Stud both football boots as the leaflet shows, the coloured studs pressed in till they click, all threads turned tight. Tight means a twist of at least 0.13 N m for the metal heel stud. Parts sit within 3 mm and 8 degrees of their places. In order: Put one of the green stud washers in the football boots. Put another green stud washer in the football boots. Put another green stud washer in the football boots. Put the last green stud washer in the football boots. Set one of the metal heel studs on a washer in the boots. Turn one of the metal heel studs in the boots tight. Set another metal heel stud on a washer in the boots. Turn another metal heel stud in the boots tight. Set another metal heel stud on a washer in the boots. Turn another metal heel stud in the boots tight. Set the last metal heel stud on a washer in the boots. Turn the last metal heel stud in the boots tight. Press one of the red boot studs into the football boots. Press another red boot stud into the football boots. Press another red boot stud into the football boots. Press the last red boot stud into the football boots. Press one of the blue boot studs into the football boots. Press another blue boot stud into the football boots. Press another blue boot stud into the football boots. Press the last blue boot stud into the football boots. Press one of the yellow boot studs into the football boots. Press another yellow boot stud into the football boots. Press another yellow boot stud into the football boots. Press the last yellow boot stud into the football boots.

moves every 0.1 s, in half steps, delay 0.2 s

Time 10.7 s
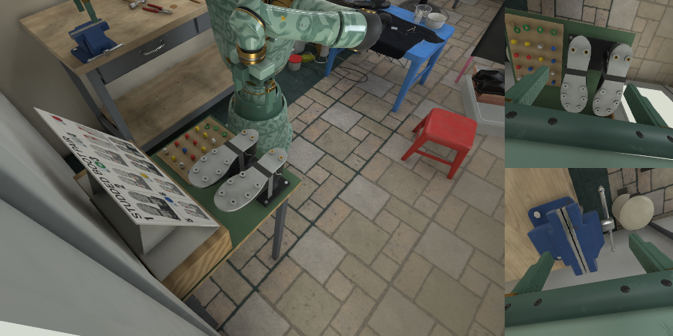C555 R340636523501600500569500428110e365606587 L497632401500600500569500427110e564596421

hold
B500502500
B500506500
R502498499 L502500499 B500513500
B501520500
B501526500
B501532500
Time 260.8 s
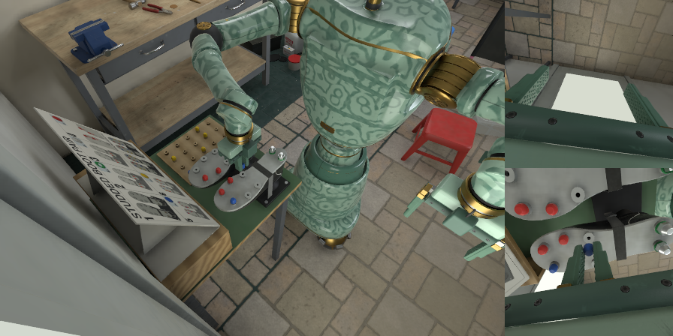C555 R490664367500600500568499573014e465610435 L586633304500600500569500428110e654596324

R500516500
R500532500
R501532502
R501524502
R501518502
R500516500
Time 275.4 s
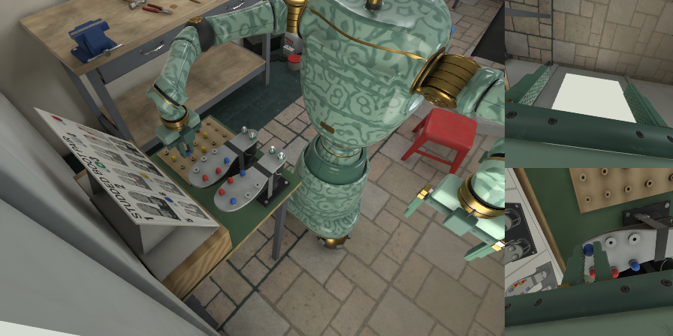C555 R451663376501600501568499573014e458613449 L586633304500600500569500428110e653596324

R509500488
hold
hold
R501500502
R501502502
R500516500
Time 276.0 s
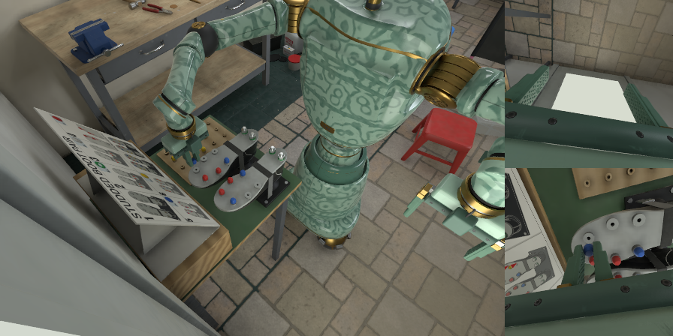C555 R455664371501600500568499573014e461614443 L586632304500600500569500428110e653596324

R498530501
R500532500
R501526502
R501518502
R501516502
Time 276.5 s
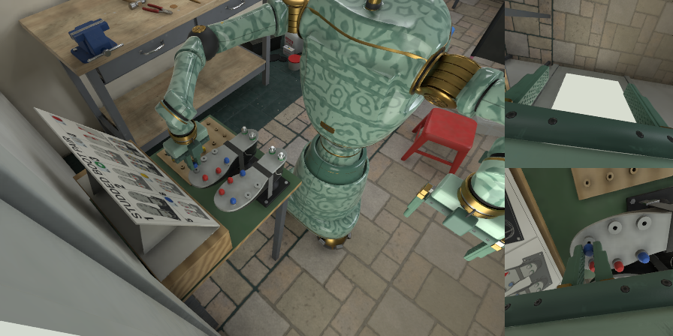C555 R455669371501600500568499573014e461617443 L586633304500600500569500428110e654596324

R500516500
R500516500
R501516502
R501520502
R501522502
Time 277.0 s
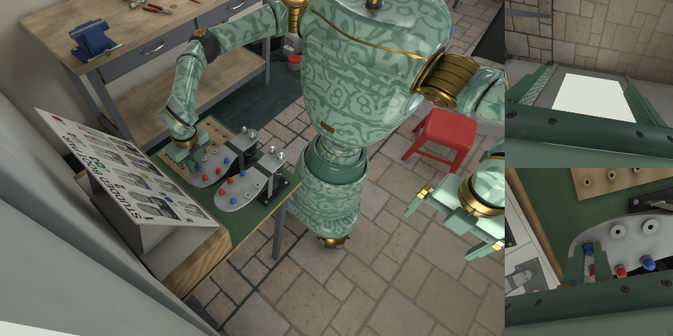C555 R455673371500600500568500573014e461619443 L586632304500600500569500428110e654596324

R500518500
R500508500
R500496500
R500494500
hold
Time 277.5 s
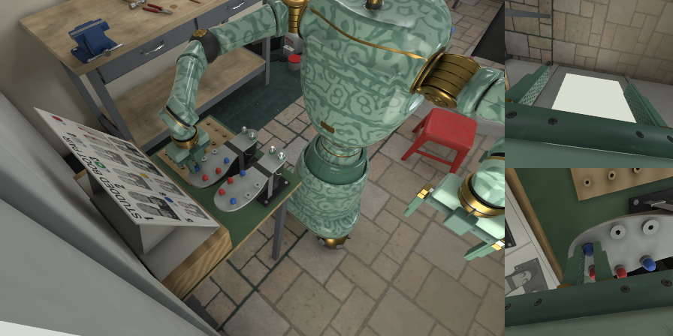C555 R455673371501600500568499573014e461619443 L586633304500600500569500428110e653596324

hold
hold
R500494500500500500510
hold
R501496502
hold
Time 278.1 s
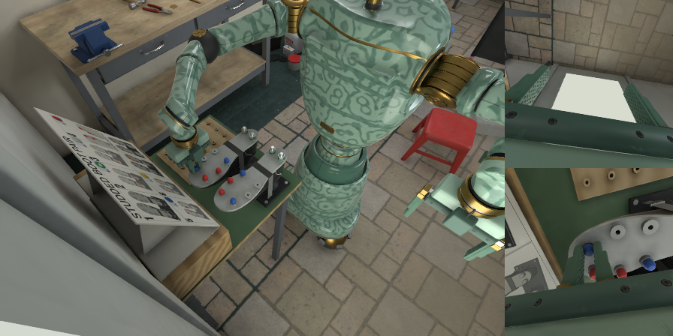C555 R455673371501600500568499573024e461619443 L586632304500600500569500428110e654596324

R501496502
R500480500
R500464507
R494456536
R488460571500500500504
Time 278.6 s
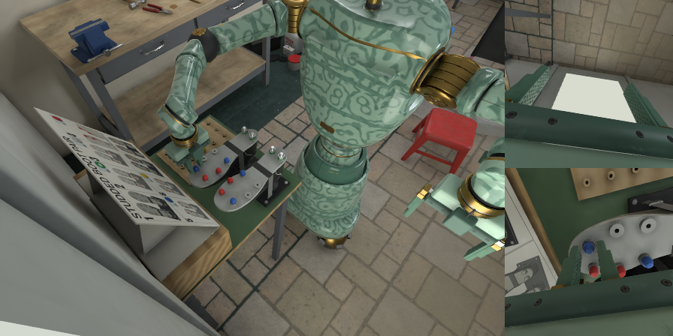C555 R455671371501600500568499573024e461618443 L586633304500600500569500428110e654596324

R482478597
R482502607
R482524607
R483538602
R483550599
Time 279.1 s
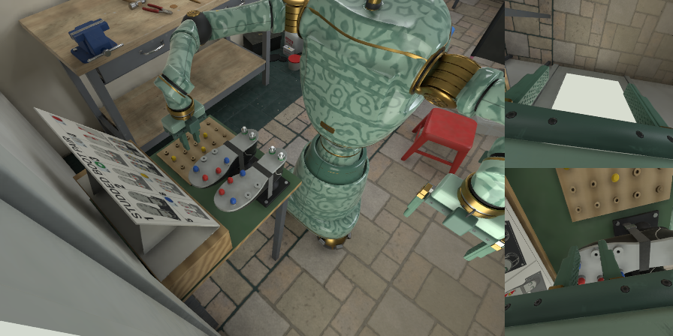C555 R451664389500600500568500573028e454614462 L586632304500600500569500428110e654596324

R484558593
R485562591
R486564589
R486564589
R485562588
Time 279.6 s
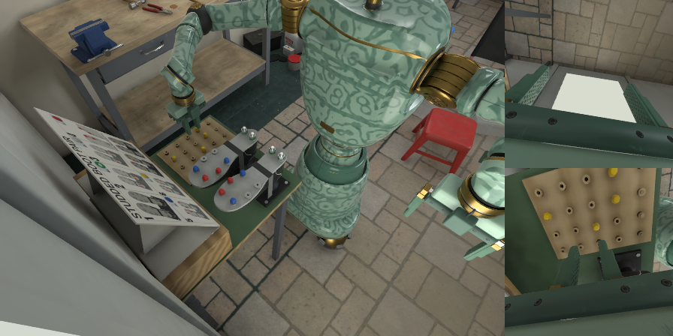C555 R447677415501600500568500573028e454621487 L586632304500600500569500428110e654596324

R486556579
R488548565
R494536542
R497524522
R498510511
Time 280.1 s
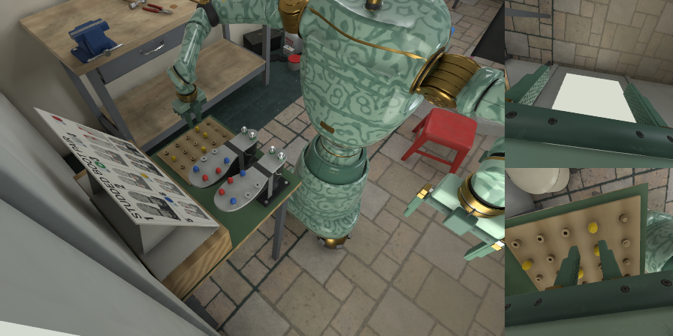C555 R443693436501600500568499573028e459625506 L586632304500600500569500428110e654596324

R500502503
hold
hold
R502516499
R503530500
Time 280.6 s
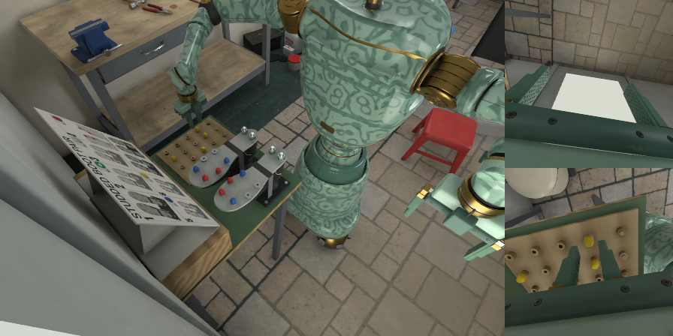C555 R442697439501600500568499573028e460625508 L586632304500600500569500428110e654596324

R501530502
R498522501
R500514500
R503508500
R500504500
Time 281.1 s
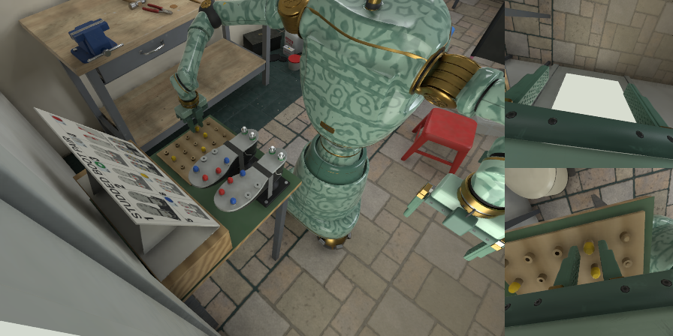C555 R442703439501600500568499573028e460627507 L586632304500600500569500428110e653596324

hold
hold
R501498502500500500472
hold
hold
hold
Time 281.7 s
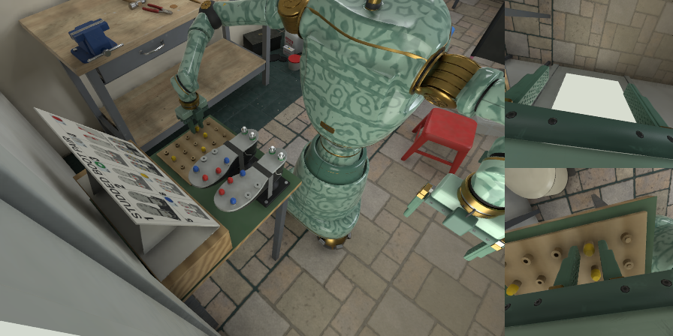C555 R442704439501600500568499573028e460628506 L586632304500600500569500428110e654596324

R500498500
R500488500
R502476499
R506454491
R513436481
R523430461
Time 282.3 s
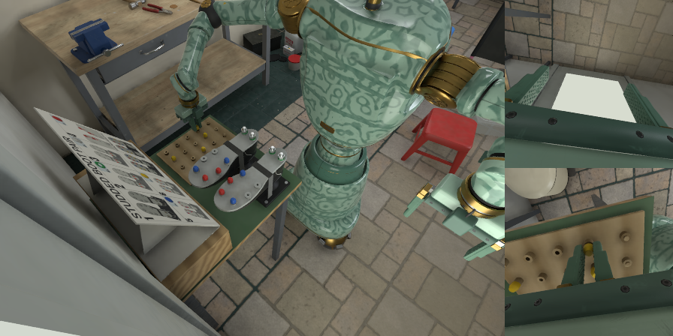C555 R442701439501600500568499573014e460627507 L586632304500600500569500428110e654596324

R533432441e481482457
R539432432
R541434430
R541436430
R540434429
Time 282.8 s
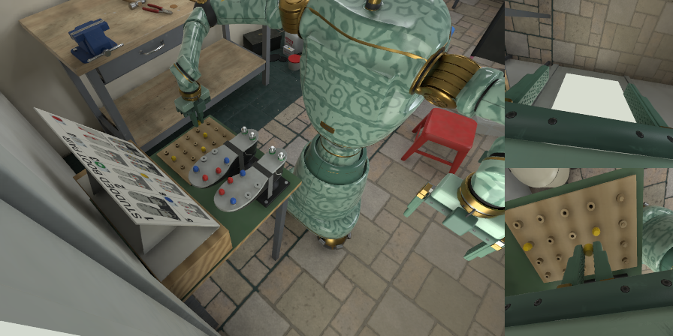C555 R449684427501600500568500573014e456622499 L586633304500600500569500428110e653596324

R541440428
R544448425
R547460418
R549472415
R551482411
